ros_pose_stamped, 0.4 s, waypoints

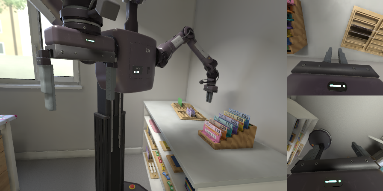R 319 -382 1134, 0 0 -100, 0 -100 0, 110. L 287 644 970, -1 0 -100, -75 66 1, 20. Base. Camera 582 -519 1198, -63 76 -19, 76 64 4
right_pose: {position: {x: 0.3187, y: -0.3823, z: 1.1344}, orientation: {x: -1.000, y: 0.000, z: 0.001, w: 0.000}}
right_gripper: {position: 0.1100}
left_pose: {position: {x: 0.2869, y: 0.6439, z: 0.9697}, orientation: {x: 0.409, y: -0.912, z: -0.002, w: 0.002}}
left_gripper: {position: 0.0200}
base: {forward: 0.0000, left: 0.0000, turn_left: 0.000}

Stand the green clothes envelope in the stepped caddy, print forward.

right_pose: {position: {x: 0.3184, y: -0.3823, z: 1.1344}, orientation: {x: -1.000, y: 0.000, z: 0.001, w: 0.000}}
left_pose: {position: {x: 0.2252, y: 0.6928, z: 0.9593}, orientation: {x: 0.193, y: -0.981, z: -0.003, w: 0.002}}
base: {forward: -0.0001, left: 0.0002, turn_left: 0.000}
